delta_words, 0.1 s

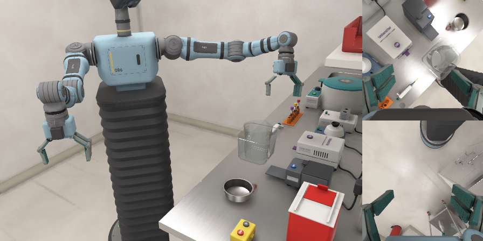R -386 492 806, 0 100 0, 99 0 16, 120. L 404 446 1172, -9 96 -28, -98 -14 -17, 120. Camera 708, -2 42 91, 100 5 0

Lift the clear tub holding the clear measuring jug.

R left 1 open 1 L left 9 down 31 near 6 tipaway 3 cw 1 tipleft 1
